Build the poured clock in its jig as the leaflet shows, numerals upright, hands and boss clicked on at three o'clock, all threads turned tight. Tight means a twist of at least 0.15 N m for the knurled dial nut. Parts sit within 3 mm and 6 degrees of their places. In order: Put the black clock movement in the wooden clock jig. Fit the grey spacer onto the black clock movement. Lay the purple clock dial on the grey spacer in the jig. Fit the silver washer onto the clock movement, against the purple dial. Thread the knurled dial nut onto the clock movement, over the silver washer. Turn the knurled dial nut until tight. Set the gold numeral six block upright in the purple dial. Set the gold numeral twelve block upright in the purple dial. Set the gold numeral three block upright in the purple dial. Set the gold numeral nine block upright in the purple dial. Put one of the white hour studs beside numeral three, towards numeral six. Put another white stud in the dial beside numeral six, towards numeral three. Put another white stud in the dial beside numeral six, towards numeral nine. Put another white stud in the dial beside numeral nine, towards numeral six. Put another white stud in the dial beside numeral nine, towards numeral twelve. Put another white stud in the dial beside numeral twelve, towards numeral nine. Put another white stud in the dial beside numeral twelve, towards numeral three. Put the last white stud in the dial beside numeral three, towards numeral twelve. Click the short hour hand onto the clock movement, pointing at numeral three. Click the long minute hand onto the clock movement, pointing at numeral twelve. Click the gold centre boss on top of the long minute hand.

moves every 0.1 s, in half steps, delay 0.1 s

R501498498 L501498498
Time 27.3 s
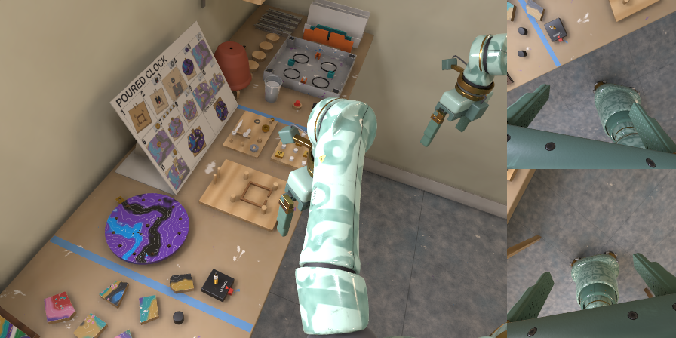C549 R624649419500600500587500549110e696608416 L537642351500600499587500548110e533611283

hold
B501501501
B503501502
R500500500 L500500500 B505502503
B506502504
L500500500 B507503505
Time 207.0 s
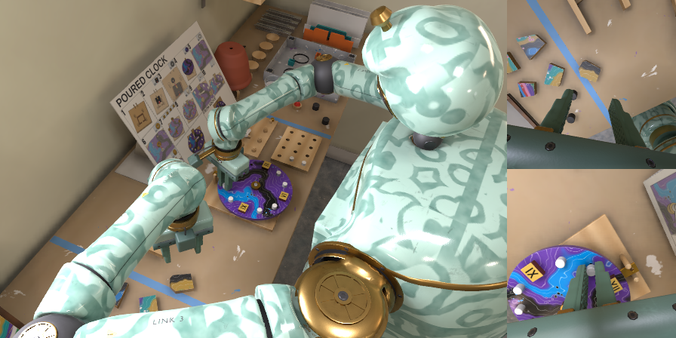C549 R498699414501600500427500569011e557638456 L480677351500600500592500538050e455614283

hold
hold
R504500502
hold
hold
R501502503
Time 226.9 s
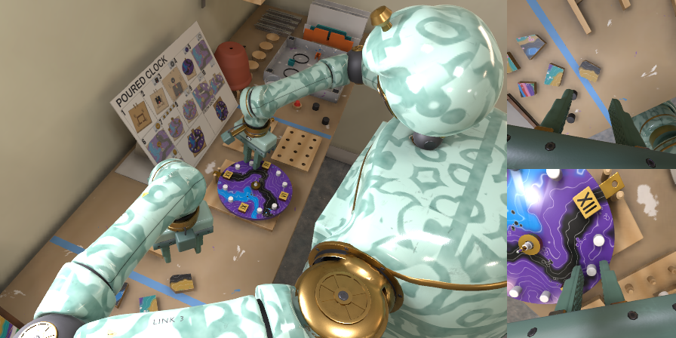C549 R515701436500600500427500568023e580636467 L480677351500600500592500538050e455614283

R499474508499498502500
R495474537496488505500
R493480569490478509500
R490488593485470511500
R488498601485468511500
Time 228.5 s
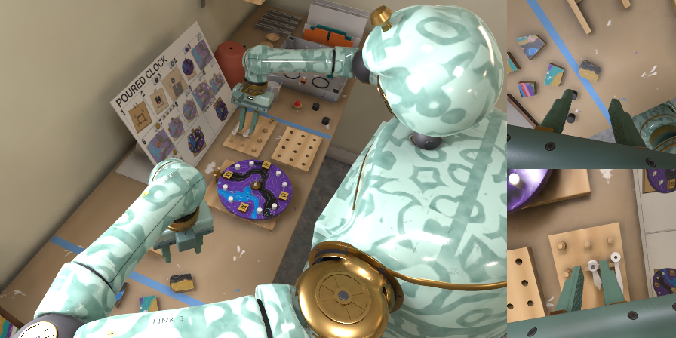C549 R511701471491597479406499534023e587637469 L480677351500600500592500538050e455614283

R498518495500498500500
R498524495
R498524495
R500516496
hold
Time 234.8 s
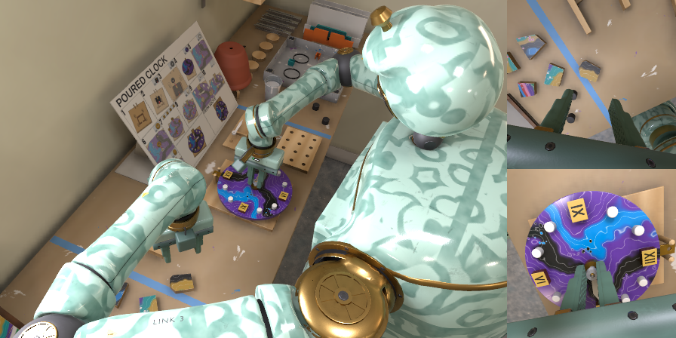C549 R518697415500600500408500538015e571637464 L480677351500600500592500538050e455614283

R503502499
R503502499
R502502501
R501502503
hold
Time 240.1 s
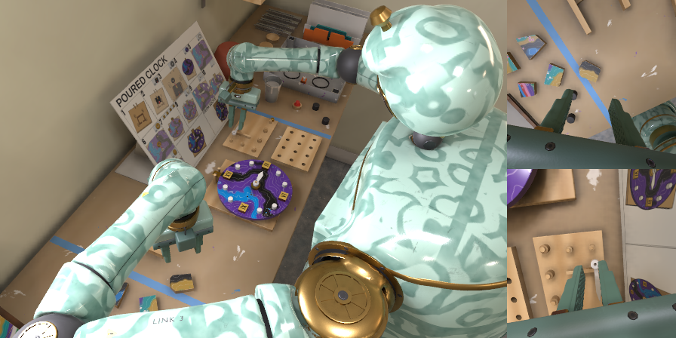C549 R503701472495599485404500527020e577636466 L480677351500600500592500538050e455614283

hold
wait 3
R500498500
hold
R498498499
hold
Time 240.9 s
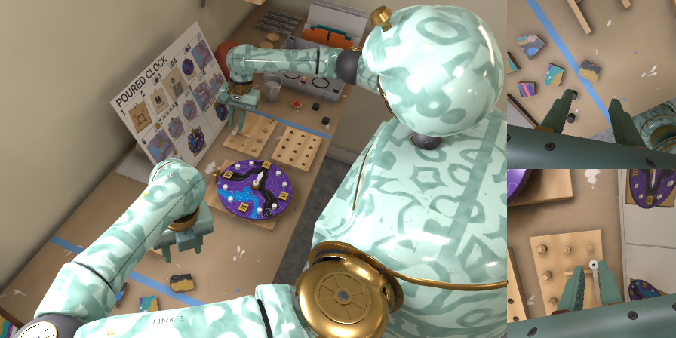C549 R503701472495599486404499527020e576637466 L480677351500600500592500538050e455614283

hold
hold
R500506500499506502500
R498512499499512502500
R497516497498512499500
R498516495498510499500
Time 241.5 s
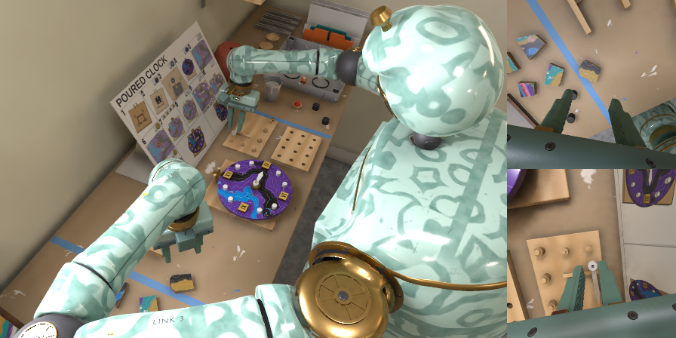C549 R502702472494599486405498531020e576637466 L480677351500600500592500538050e455614283

R497518497
R499518497
hold
R501502498
hold
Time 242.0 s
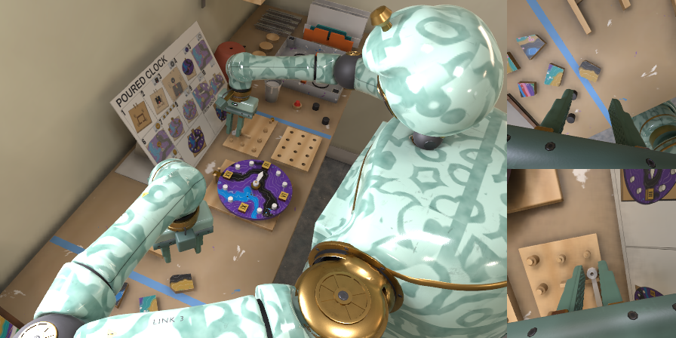C549 R502707472493599485406499535020e575639465 L480677351500600500592500538050e455614283

R500500500500500500497
R500500500500500500496
hold
R501498498500500500497
hold
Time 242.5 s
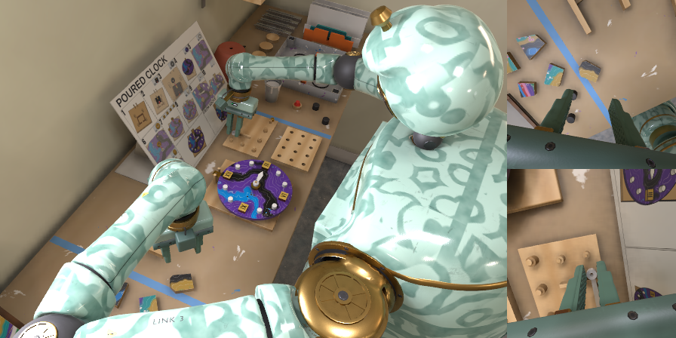C549 R501707472493599485406499535013e575639464 L480677351500600500592500538050e455614283

R502498501500500500497
hold
hold
R500500500500500500496
R501500498500500500509
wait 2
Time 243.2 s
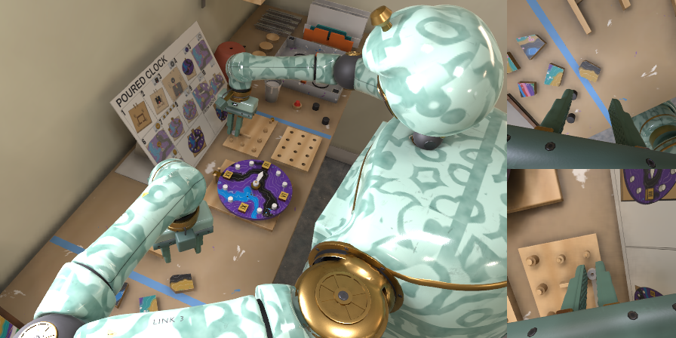C549 R502707472493599485406499535013e575639465 L480677351500600500592500538050e455614283

hold
R500498500500500500490
hold
hold
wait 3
R500484500
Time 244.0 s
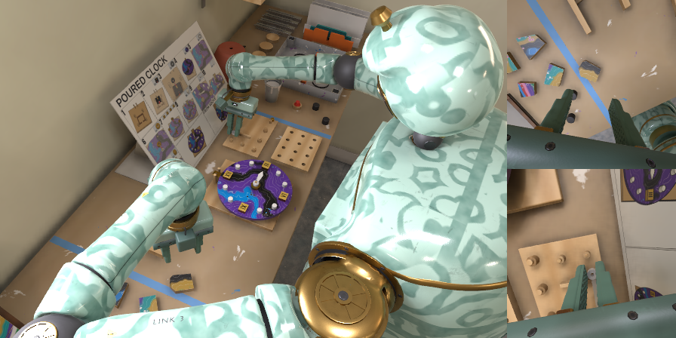C549 R502707472494599485406499535013e575639465 L480677351500600500592500538050e455614283

R501468498502498501500
R504456491503484499500
R508452480503468499500
R514448456503452497500
R522446431505438498500
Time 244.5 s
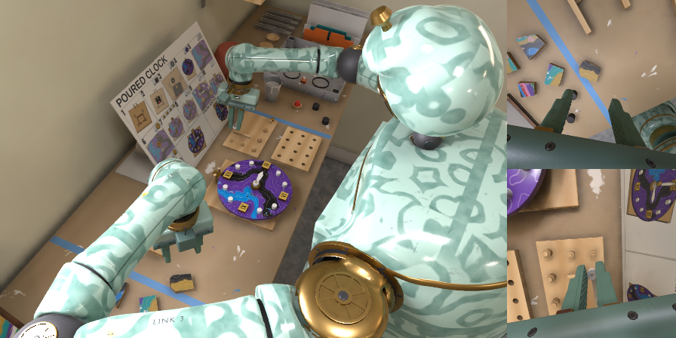C549 R503697468496599486402499520013e577636466 L480677351500600500592500538050e455614283

R529456410507428499500
R531466398506424500500
R534476393506422500500
R535486393506424500500
R536494392506424502500
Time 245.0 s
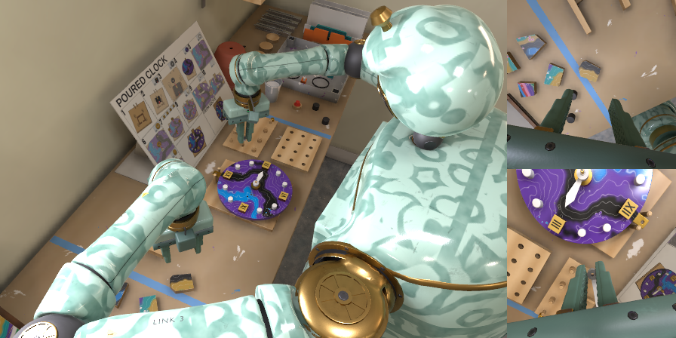C549 R510687443502600494412499453013e579633468 L480677351500600500592500538050e455614283

R535500393505424504500
R532508403503432503500
R525512419503444503500
R518518447501462503500
R510522472499478502500
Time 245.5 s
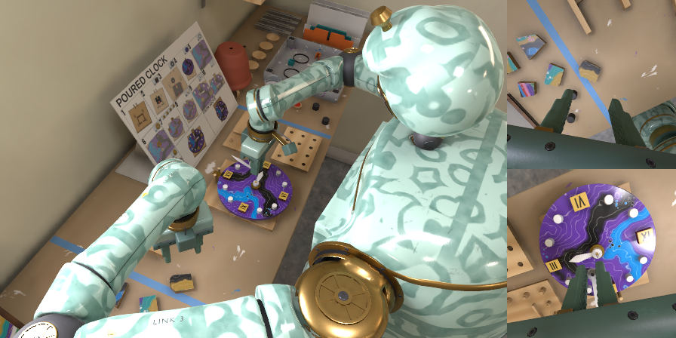C549 R518689418500600500455500411013e574637465 L480677351500600500592500538050e455614283

R505514487500490500500
R502504496500496500500
hold
hold
R502500501
R503502499500498500500
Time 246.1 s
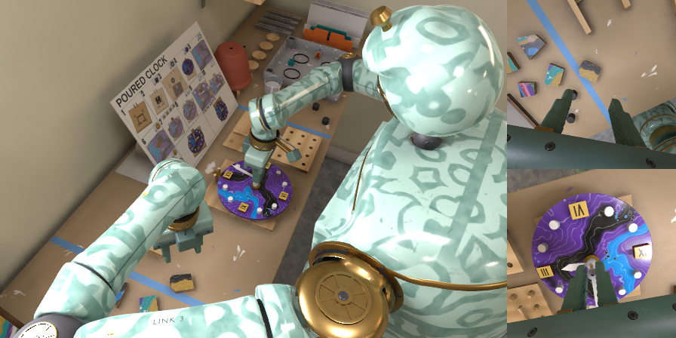C549 R519692416500600500462500408013e574640464 L480677351500600500592500538050e455614283

R503506499500496500500
R501508498
R501510498
R503510499
R500500500
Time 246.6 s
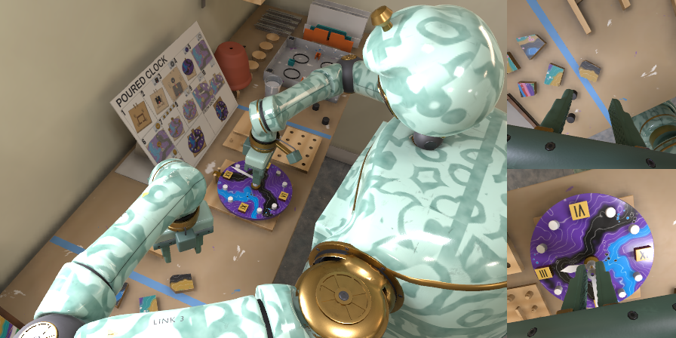C549 R519693416499600500463500407013e574641463 L480677351500600500592500538050e455614283

hold
hold
R503500499
hold
hold
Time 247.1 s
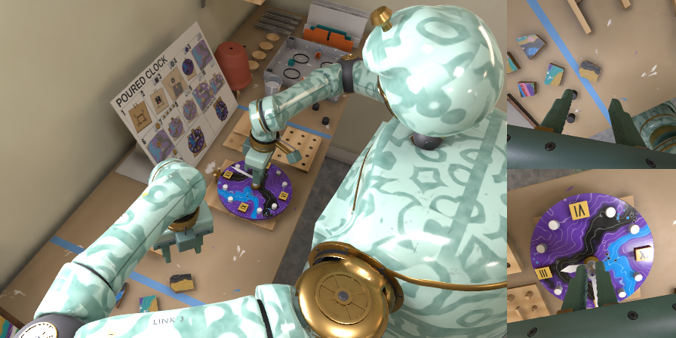C549 R519693416499600500463500407013e574641463 L480677351500600500592500538050e455614283

hold
R503504499
R503508499
R500500500
hold
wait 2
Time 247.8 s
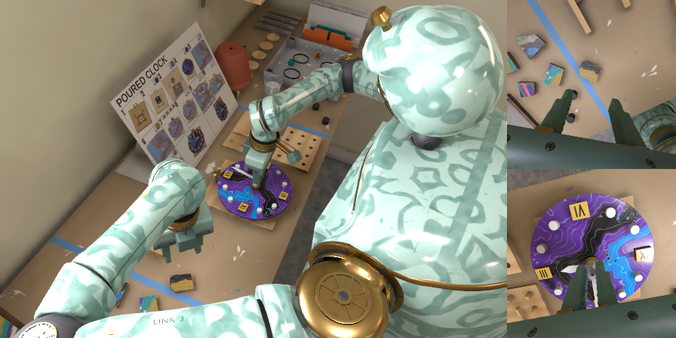C549 R519693416500600500463500407013e574641463 L480677351500600500592500538050e455614283

hold
hold
R503500499
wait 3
R502502501
hold
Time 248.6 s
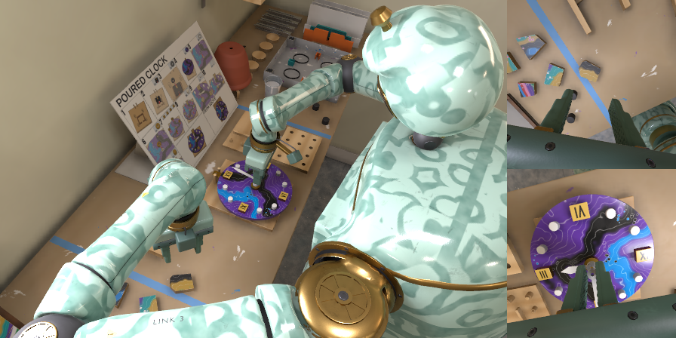C549 R519693416500600500463500407013e574641463 L480677351500600500592500538050e455614283

R500502500
R498502499
hold
R498500499
R499500497
R501502498
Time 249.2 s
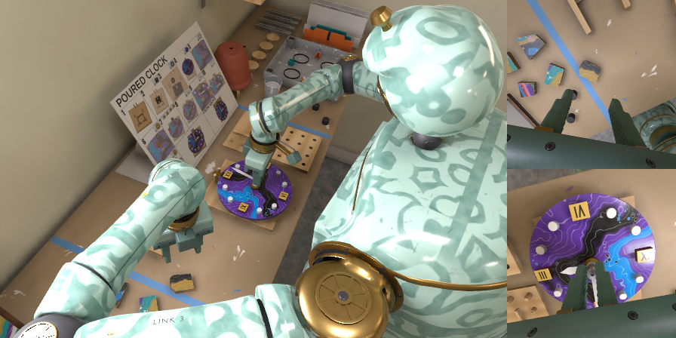C549 R519694416500600500463500407013e574642463 L480677351500600500592500538050e455614283

hold
hold
R503498499
R503500499
R500502500
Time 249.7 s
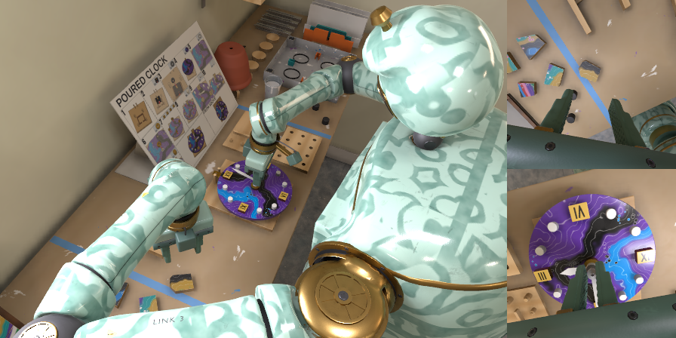C549 R519694416499600500463500407013e574642463 L480677351500600500592500538050e455614283

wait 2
R500500500
R500504500
R500510500
R500500500
hold
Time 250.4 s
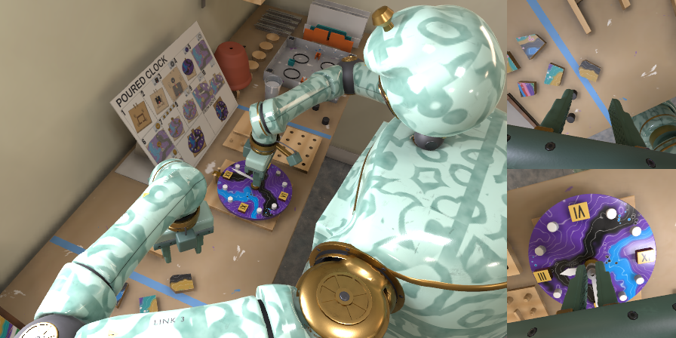C549 R519695416499600500463500407013e574642463 L480677351500600500592500538050e455614283

hold
hold
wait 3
R500500500
R497500501
R498500499
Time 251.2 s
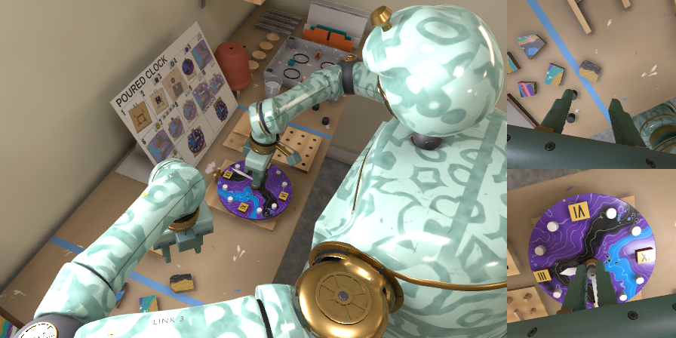C549 R519694416500600500463500407013e574642463 L480677351500600500592500538050e455614283

R498502499
R499502497
hold
R501500498
hold
R503502499
hold
R504500500
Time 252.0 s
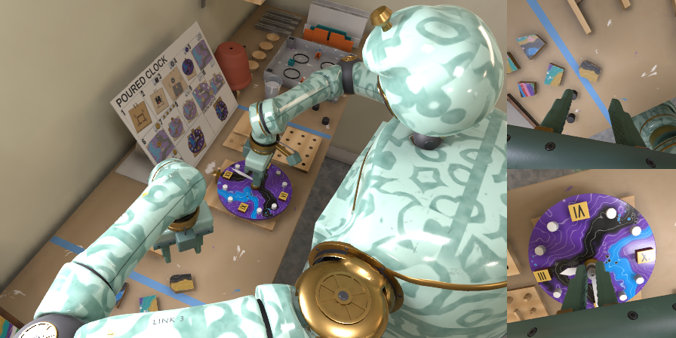C549 R519694416499600500463500407013e574642463 L480677351500600500592500538050e455614283

hold
R501502503
hold
R499500502
hold
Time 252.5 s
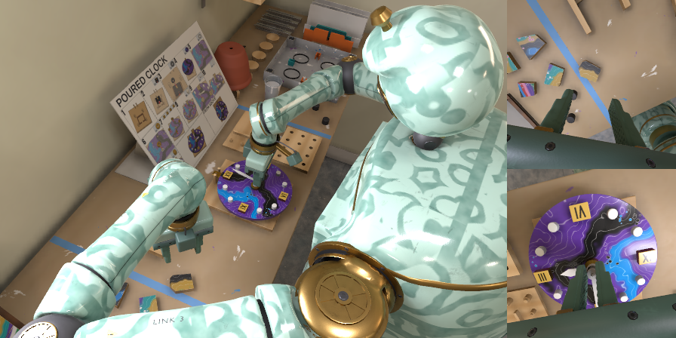C549 R519695416500600500463500407013e575642463 L480677351500600500592500538050e455614283

R497500501
hold
R497500501
R498502499
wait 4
R501502498
R501506498
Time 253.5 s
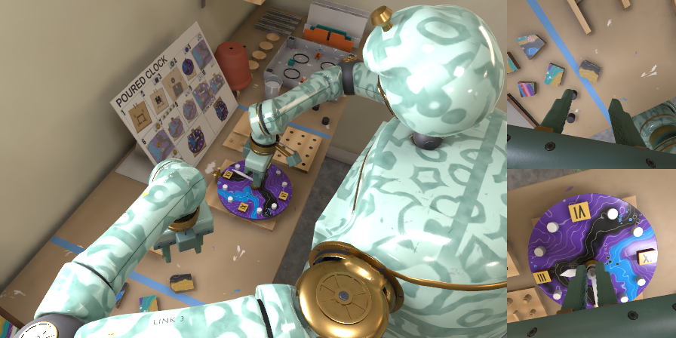C549 R519695416500600500463500407013e575642463 L480677351500600500592500538050e455614283

R500508500
R500500500
hold
hold
hold
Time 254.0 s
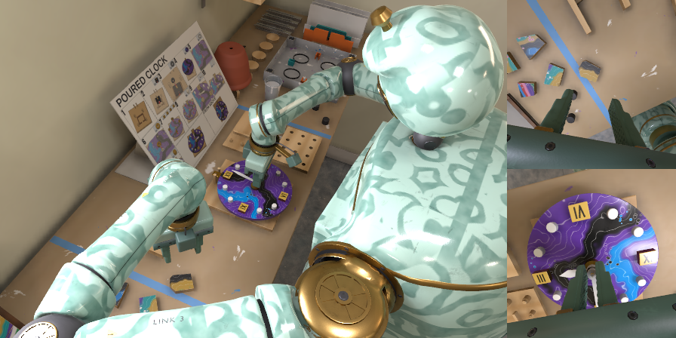C549 R519696416500600500463500407013e575643463 L480677351500600500592500538050e455614283

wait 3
R500502500
R500506500
R500508500
R500500500
R500498500
hold
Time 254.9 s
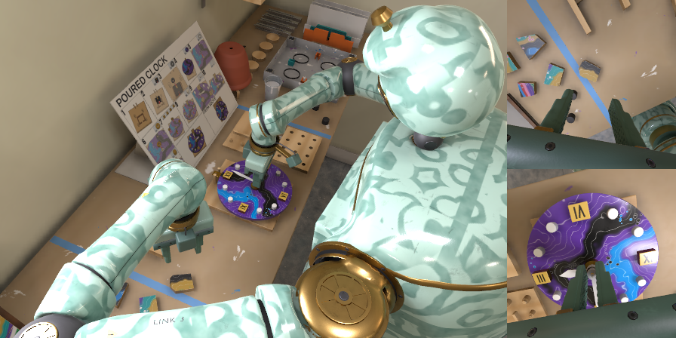C549 R519696416500600500463500407013e575643463 L480677351500600500592500538050e455614283

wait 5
R499502502
hold
R497502501
R498502499
hold
hold
R499500497
hold
R501502498
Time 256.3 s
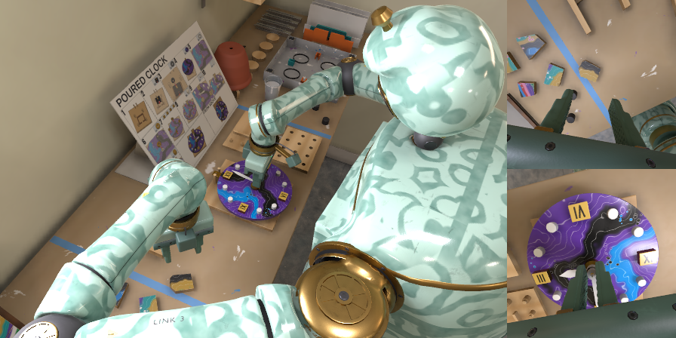C549 R519696416500600500463500407013e574643463 L480677351500600500592500538050e455614283

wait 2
R503502499
hold
R502500501
R502502501
hold
R501502503
hold
R499502502
R500502500
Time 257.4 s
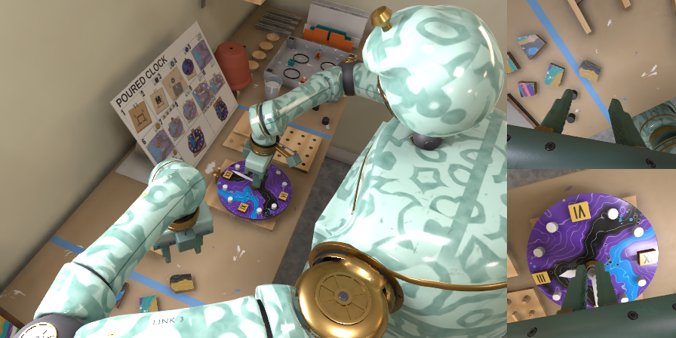C549 R519696416500600500463500407013e575643463 L480677351500600500592500538050e455614283

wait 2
R500506500
R500512500
R500514500
R500518500
hold
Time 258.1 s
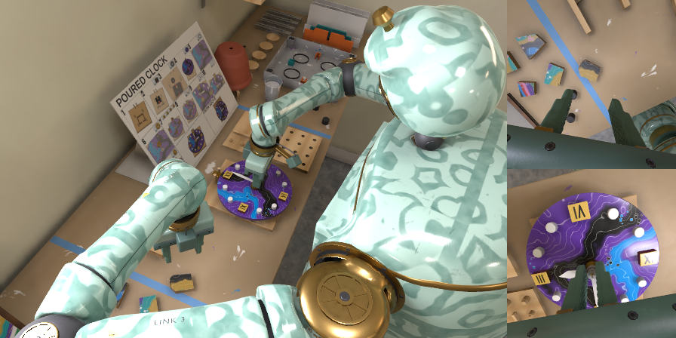C549 R519696416499600500463500407013e575643463 L480677351500600500592500538050e455614283

hold
R502510501
R502504501
R500502500
R500500500
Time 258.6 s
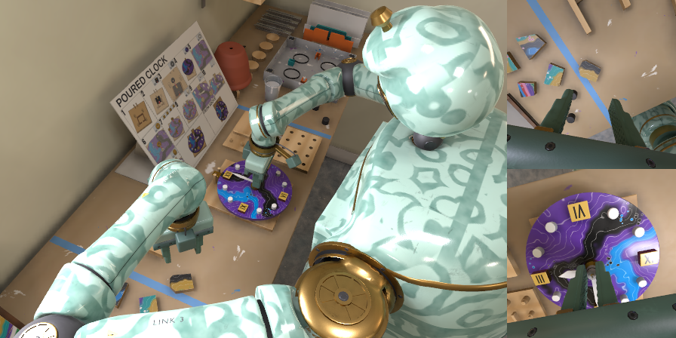C549 R519697416499600500463500407013e575643463 L480677351500600500592500538050e455614283

hold
hold
R500498500
hold
R501496498
hold
hold
R500498500500500500510
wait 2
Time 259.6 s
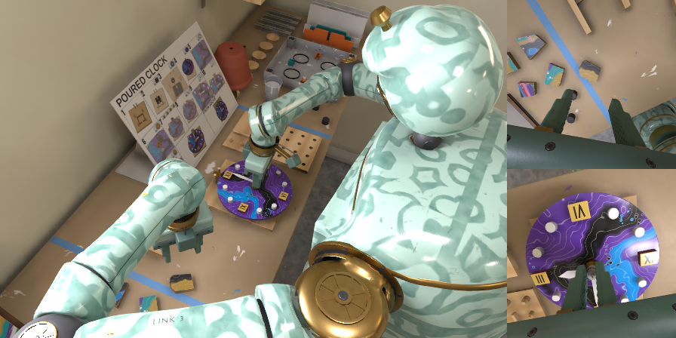C549 R519696416500600500463500407014e575643463 L480677351500600500592500538050e455614283

hold
hold
hold
R502484501
R503468503500502500500
R505466519500514500500
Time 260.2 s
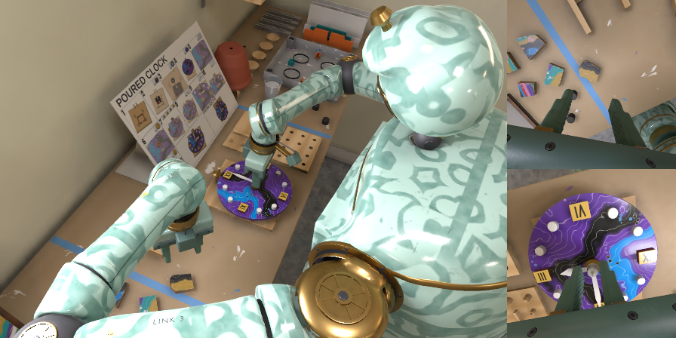C549 R519694416500600500463500407023e574642463 L480677351500600500592500538050e455614283

R507472542500528500497
R511480572500546500500
R516484597500558500500
R519490612500566500500
R522496619501572498500
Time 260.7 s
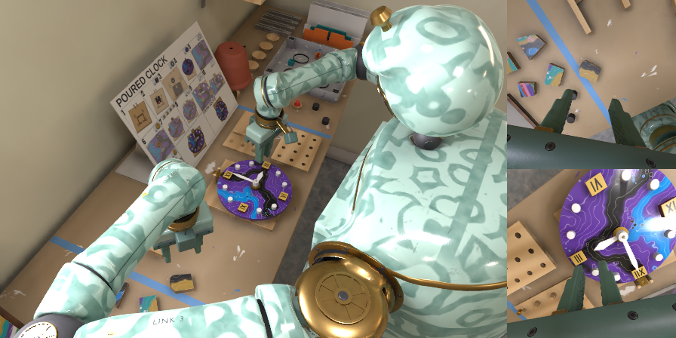C549 R522688434499600500431499428020e584634469 L480677351500600500592500538050e455614283

R521502621501574498500
R520506623500574500500
R520512623500572500500
R521516621502572501500
R521524617502572501500
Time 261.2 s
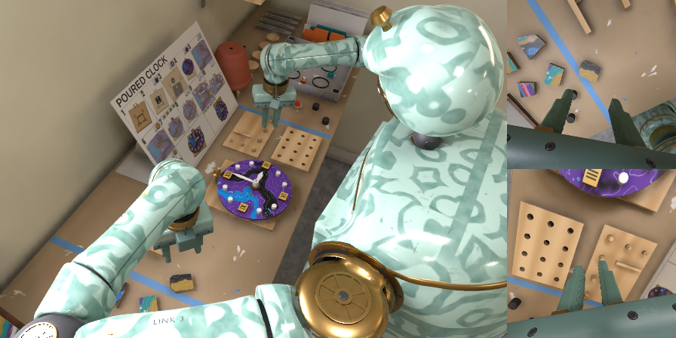C549 R528690467500600499401500489020e599628472 L480677351500600500592500538050e455614283

R519532612502570501500
R517542594503562499500
R512548570503550499500
R505542541502534501500
R503536519502520501500
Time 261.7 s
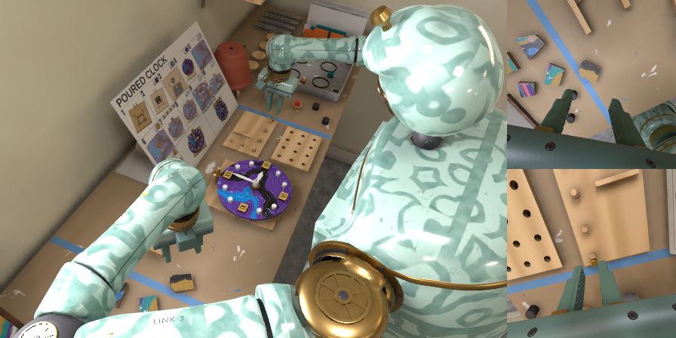C549 R532700492500600499411501545020e601630472 L480677351500600500592500538050e455614283

R500520504
hold
hold
hold
hold
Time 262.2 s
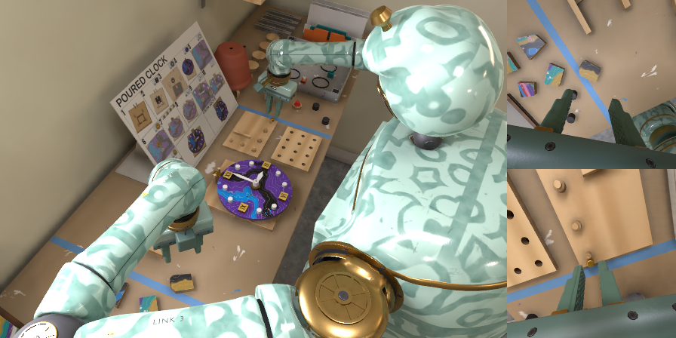C549 R532704494500600499413500550020e600632471 L480677351500600500592500538050e455614283

R503514499502502501500
R503528499503504499500
R501530498
R501524498
R503514499
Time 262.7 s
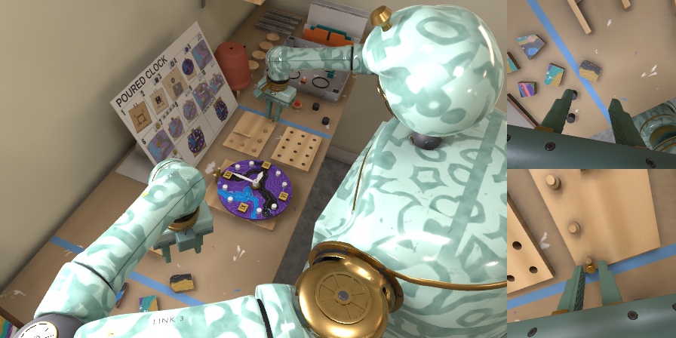C549 R533709493500600500414500552020e599634470 L480677351500600500592500538050e455614283

hold
hold
R501498498500500500497
R501500498500500500496
R500500500
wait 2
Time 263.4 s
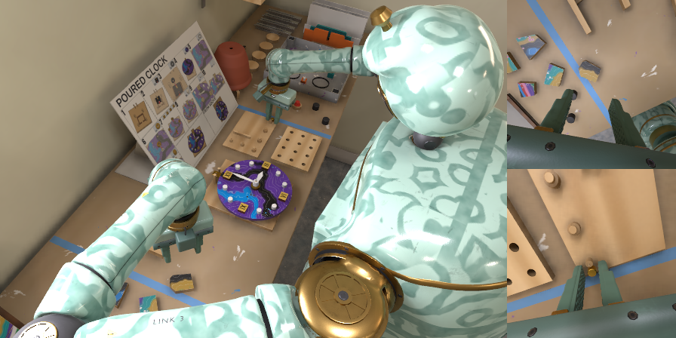C549 R533710493500600500414500552018e599635470 L480677351500600500592500538050e455614283

R500498500500500500497
hold
R501498498500500500497
hold
hold
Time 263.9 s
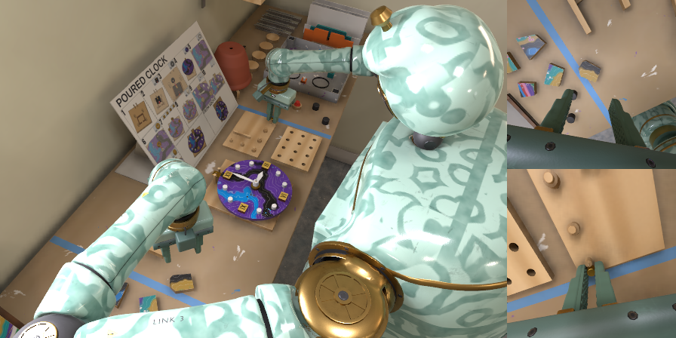C549 R533710493500600500414500552011e599635470 L480677351500600500592500538050e455614283

R500500500
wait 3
R500498500500500500494
R500496500
R501484498
R500466496
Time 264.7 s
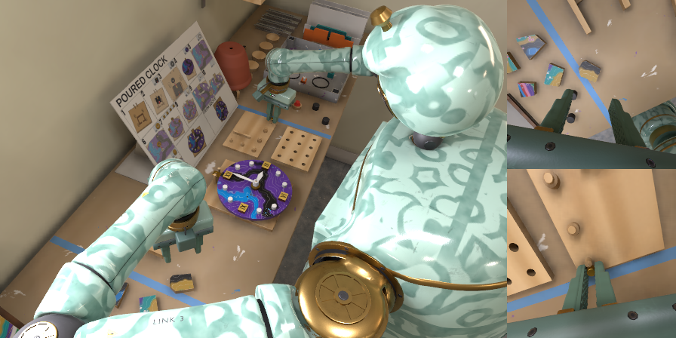C549 R533710493500600500414500552011e598635470 L480677351500600500592500538050e455614283

R497444481
R495432461
R488432434
R483442415
R482456402498500499500
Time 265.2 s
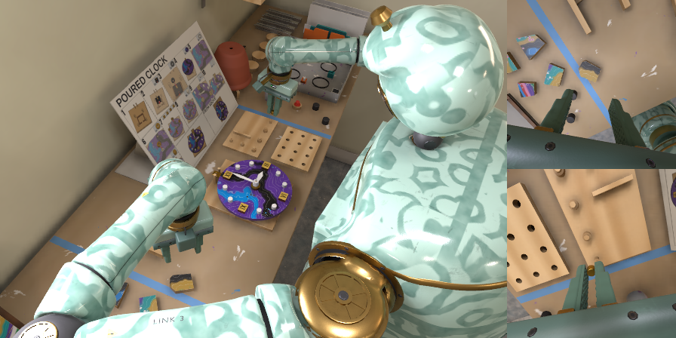C549 R531696485500600501414499552011e602629472 L480677351500600500592500538050e455614283

R482466397
R481476395
R480482390
R479486389
R480492390
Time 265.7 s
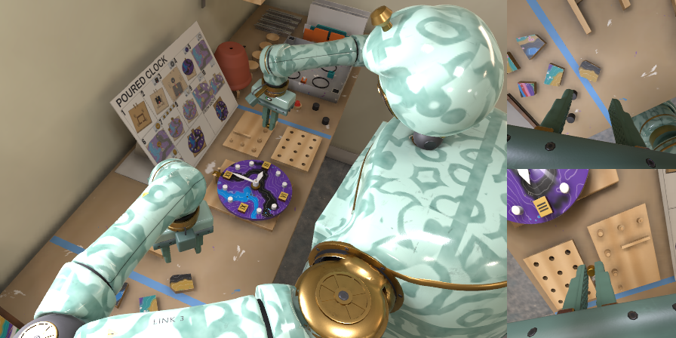C549 R526687458500600501414500552011e597628472 L480677351500600500592500538050e455614283

R480496390497500501500
R480500392
R482508393
R480514397
R485522420
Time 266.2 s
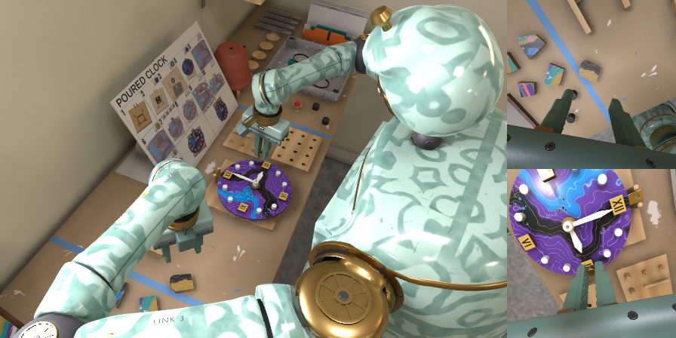C549 R520687428500600500414500552011e580631469 L480677351500600500592500538050e455614283

R493526449
R499518476
hold
R500500500
hold
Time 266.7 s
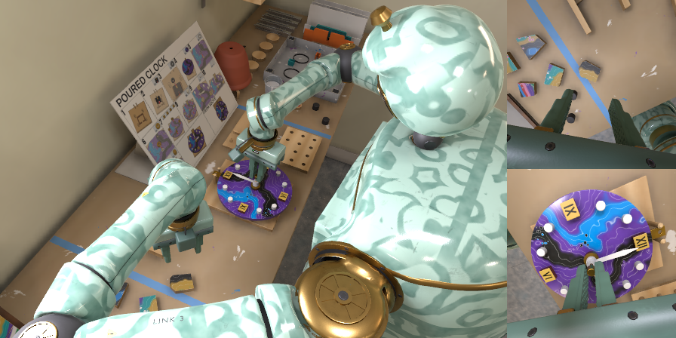C549 R518692416500600500414500552011e572635465 L480677351500600500592500538050e455614283

hold
R502504501
R502508501
R502510501
R500510500
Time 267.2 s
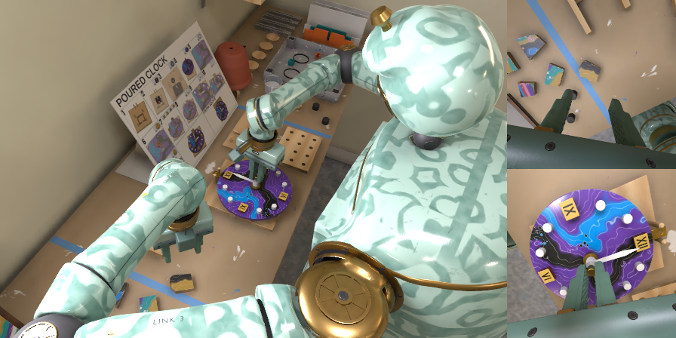C549 R518693416500600500414500552011e572635465 L480677351500600500592500538050e455614283

R500510500
R500508500
hold
R500500500
hold
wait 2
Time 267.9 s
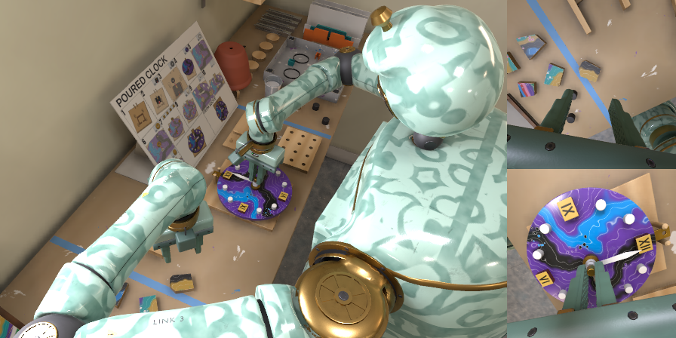C549 R518694416500600500414500552011e572636465 L480677351500600500592500538050e455614283

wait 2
R500502500
R500506500
R500508500
R502510501
hold
R500508500
R500506500
R500502500
R500500500
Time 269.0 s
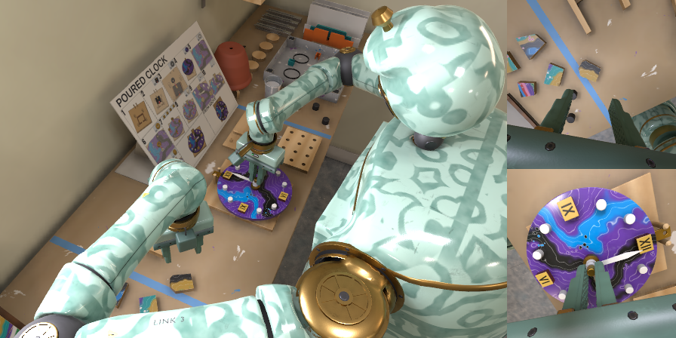C549 R518695416500600500414500552011e572637465 L480677351500600500592500538050e455614283

hold
hold
R500498500
R500496500
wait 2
R500496500502500501514
hold
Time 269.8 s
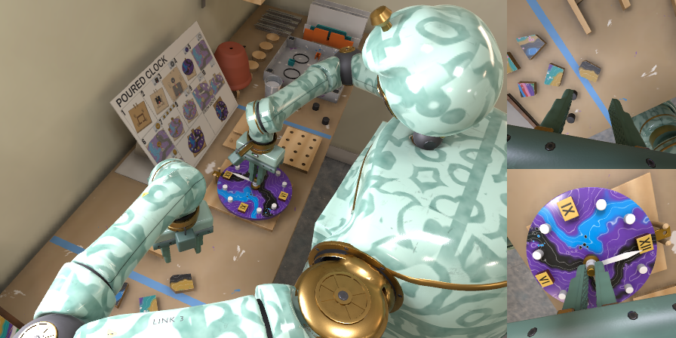C549 R518695416500600500414500552011e572636465 L480677351500600500592500538050e455614283

hold
hold
hold
R501490498
R501474498
R501456503
